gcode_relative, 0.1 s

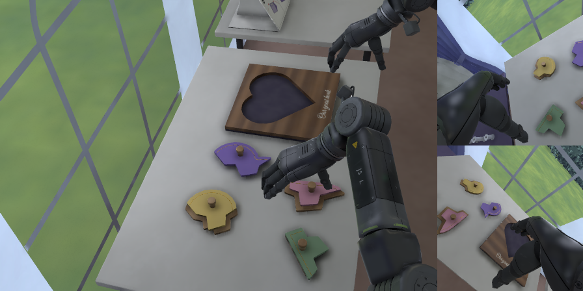R 346 -445 1076, 0 0 -100, 100 0 0, 96, tips 15 -12 123, 21 106 124, 4 106 125, -13 107 122, -28 104 102. L 497 -72 1079, 0 0 -100, -100 0 0, 96, tips 15 12 123, 21 -106 124, 4 -106 125, -13 -107 122, -28 -104 102. Base. Camera 524 575 1905, 13 -67 -73, -99 -9 -9

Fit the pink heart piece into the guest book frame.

M100 (base) 2.6 -17.9 1.1
